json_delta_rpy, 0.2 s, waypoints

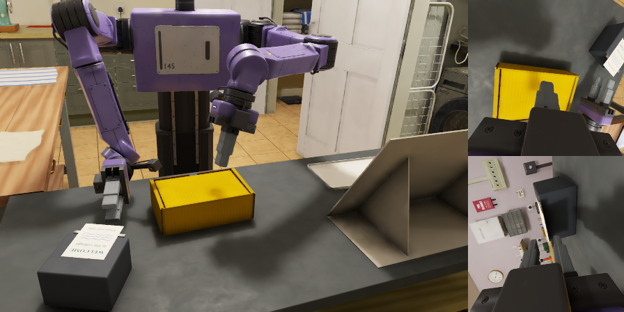R 659 -210 84, 99 -4 -13, -13 4 -99, 26. L 617 25 161, 26 -29 -92, 15 -93 34, 0. Base. Camera 1360 -109 521, -89 19 -42, 20 98 3

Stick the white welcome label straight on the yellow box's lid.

{"right": {"position": {"x": 0.2, "y": 0.0, "z": -8.2}}, "left": {"position": {"x": -0.2, "y": 0.1, "z": 0.0}}, "base": {"forward": 0.1, "left": 0.0, "turn_left": 0.0}}
